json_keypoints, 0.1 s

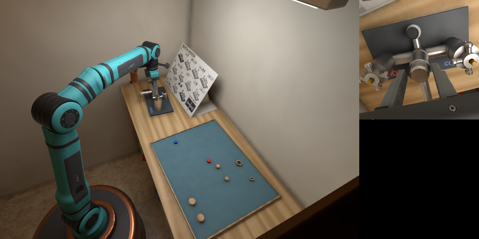R 736 239 130, 0 1 -100, -41 -91 0, 43. Camera 214 -563 825, 46 51 -73, 74 -67 0
{"arm": {"points": [736.3, 238.1, 249.7, 749.1, 267.3, 129.9, 723.2, 210.3, 129.6]}}

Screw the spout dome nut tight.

{"arm": {"points": [736.2, 237.9, 249.0, 744.3, 256.1, 129.1, 727.7, 221.2, 128.9]}}
